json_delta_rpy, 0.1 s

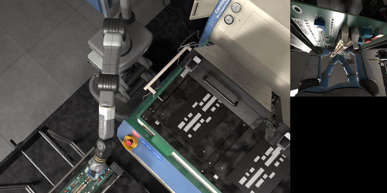R 391 -564 228, 15 -69 -71, 80 -34 49, 14, tips 0 -21 123, 21 0 123, 0 6 115, -5 0 115. Camera 583 -391 1658, -19 20 -96, 73 69 0

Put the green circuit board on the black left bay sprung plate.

{"arm": {"position": {"x": 0.1, "y": -0.1, "z": 7.7}, "grip": 0.00}}
